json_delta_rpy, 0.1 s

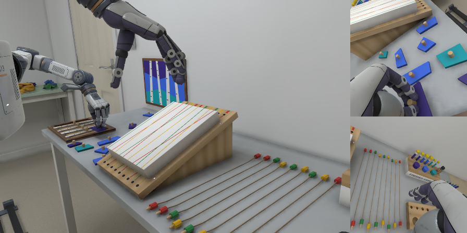R 489 -388 331, 0 0 -100, 100 0 0, 96, tips 15 -12 123, 21 106 124, 4 106 125, -13 107 122, -28 104 102. L 348 306 62, 0 0 -100, -55 83 0, 5, tips 15 -36 124, 24 -55 125, 6 -58 126, -10 -40 64, -21 -39 58. Base. Camera 423 -898 397, 21 94 -27, 97 -24 -5

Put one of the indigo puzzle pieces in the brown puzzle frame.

{"left": {"position": {"x": -3.2, "y": 13.4, "z": -0.2}, "rotation": {"roll": 0.1, "pitch": 0.0, "yaw": -6.7}, "grip": 0.02}}
